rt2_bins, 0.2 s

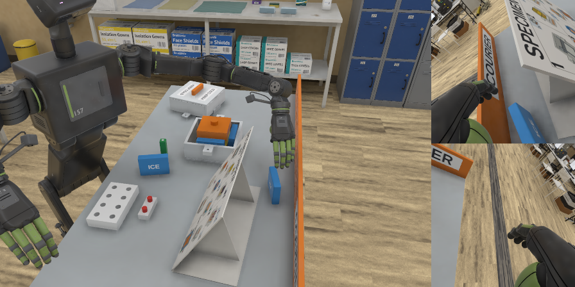R 470 -389 296, 0 0 -100, 100 0 0, 96, tips 15 -25 116, 21 118 116, 4 119 118, -12 119 114, -28 112 97. L 614 347 163, -1 0 -100, -65 76 1, 96, tips 15 26 115, 21 -120 115, 4 -120 117, -12 -121 113, -28 -114 95. Base. Camera 1076 -511 865, -53 63 -57, 77 64 -1

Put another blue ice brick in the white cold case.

0 128 128 128 128 128 128 0 128 128 128 128 128 128 128 128 128 128 128 128 128 128 128 127 128 128 128 128 128 0 128 128 128 128 128 128 128 128 128 128 128 128 128 128 128 140 112 128
